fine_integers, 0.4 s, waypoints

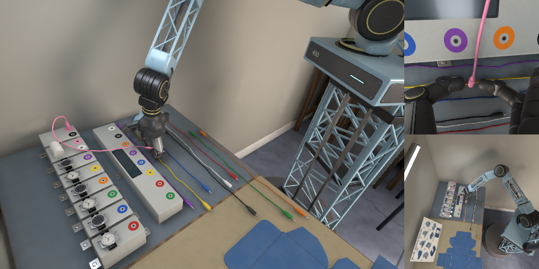R 754 -19 11, 5 -9 -99, 39 -91 11, 23, tips 0 -24 158, 30 121 161, 0 22 160, -30 124 158. Base. Camera 756 662 612, -22 -76 -61, -97 21 9
75363,-1852,1078,29762,6076,527,2330,0,-2411,15769,3034,12056,16067,0,2250,15991,-3034,12368,15797,0,0,0

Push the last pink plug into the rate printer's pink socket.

76330,-2126,5358,29731,6386,432,2365,0,-2442,15787,3034,12405,15729,0,2216,15981,-3034,12465,15705,-16,0,-3
